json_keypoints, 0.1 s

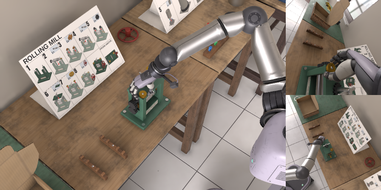R 534 -178 190, -1 -1 -100, 90 44 -1, 34, tips 12 16 104, 18 63 106, 4 63 106, -11 63 102. Base. Camera 350 570 1241, 14 -57 -81, -97 -24 0
{"arm": {"points": [534.8, -176.4, 310.1, 509.8, -190.2, 190.4, 558.6, -166.0, 189.8], "thumb": [12.1, 15.9, 104.5], "index": [18.2, 62.7, 105.8], "middle": [3.6, 63.3, 105.8], "ring": [-10.5, 63.2, 102.3]}, "base": [0.0, 0.0, 0.000]}

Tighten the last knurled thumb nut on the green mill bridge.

{"arm": {"points": [533.8, -181.8, 310.4, 517.3, -204.6, 190.6, 549.6, -160.4, 190.2], "thumb": [12.2, 16.3, 104.5], "index": [18.2, 62.5, 105.8], "middle": [3.6, 64.0, 105.8], "ring": [-10.5, 63.3, 102.3]}, "base": [0.2, 0.0, 0.000]}
